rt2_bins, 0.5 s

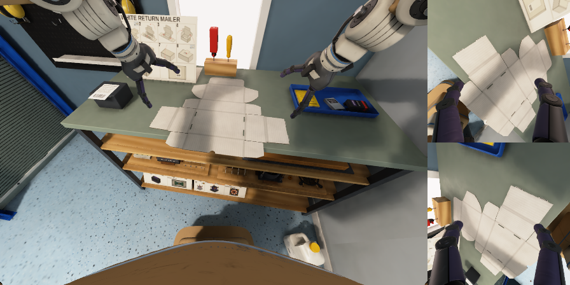R 522 -249 161, 46 14 -88, -87 -15 -48, 126, tips 0 -74 146, 0 74 147. L 541 169 174, 45 -17 -87, 65 -61 46, 126, tips 0 75 146, 0 -74 147. Base. Head 0 52. Camera 105 0 433, 62 0 -79, 0 -100 0

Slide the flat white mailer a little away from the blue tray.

0 183 141 109 131 93 149 0 128 128 128 128 128 128 194 126 106 98 106 188 0 128 128 128 128 128 128 128 128 128 128 128
